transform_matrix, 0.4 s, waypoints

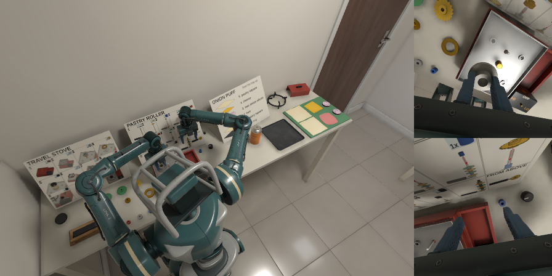R 452 -307 129, 1 0 -100, -26 -96 0, 72. L 377 -72 171, 0 1 -100, 1 -100 -1, 28. Base. Camera -271 109 1101, 52 -39 -76, -65 -76 -5
right matrix: 0.965 -0.263 0.006 0.452 -0.263 -0.965 0.002 -0.307 0.005 -0.004 -1.000 0.129; gripper: 0.072
left matrix: 1.000 0.013 0.002 0.377 0.013 -1.000 0.013 -0.072 0.002 -0.013 -1.000 0.171; gripper: 0.028
base: 0.000 0.000 0.000

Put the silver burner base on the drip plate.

right matrix: 0.966 -0.259 0.005 0.452 -0.259 -0.966 0.001 -0.306 0.004 -0.002 -1.000 0.129
left matrix: 1.000 -0.001 0.008 0.382 -0.001 -1.000 0.002 -0.111 0.008 -0.002 -1.000 0.140; gripper: 0.000
